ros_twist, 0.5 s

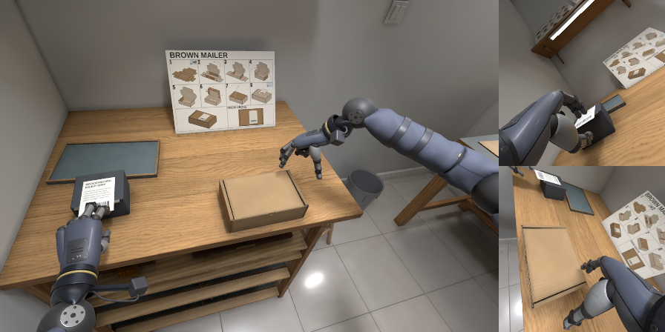R 644 -124 956, -17 -3 -99, 72 68 -14, 96, tips 15 -9 124, 24 103 125, 6 103 125, -9 40 66, -22 39 59. L 596 393 922, 74 -1 -67, -67 -3 -74, 34, tips 15 -22 124, 24 -71 125, 6 -71 125, -10 -40 66, -21 -39 60. Base. Camera 229 212 1437, 66 -28 -70, -29 -95 11

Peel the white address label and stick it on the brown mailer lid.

right_twist: {linear: {x: 0.016, y: -0.044, z: 0.004}, angular: {x: -0.05, y: 0.13, z: 0.34}}
right_gripper: {position: 0.096}
right_thumb: {thumb_x: 0.000, thumb_y: 0.000, thumb_z: 0.000}
right_index: {index_x: 0.000, index_y: 0.000, index_z: 0.000}
right_middle: {middle_x: 0.000, middle_y: 0.000, middle_z: 0.000}
right_ring: {ring_x: 0.000, ring_y: 0.000, ring_z: 0.000}
right_little: {little_x: 0.000, little_y: 0.000, little_z: 0.000}
left_twist: {linear: {x: -0.010, y: 0.038, z: -0.005}, angular: {x: 0.06, y: -0.30, z: 0.06}}
left_gripper: {position: 0.035}
left_thumb: {thumb_x: 0.000, thumb_y: 0.000, thumb_z: 0.000}
left_index: {index_x: 0.000, index_y: 0.000, index_z: 0.000}
left_middle: {middle_x: 0.000, middle_y: 0.000, middle_z: 0.000}
left_ring: {ring_x: 0.000, ring_y: 0.000, ring_z: 0.000}
left_little: {little_x: 0.000, little_y: 0.000, little_z: 0.000}
cmd_vel: {linear: {x: 0.000, y: 0.000}, angular: {z: 0.000}}
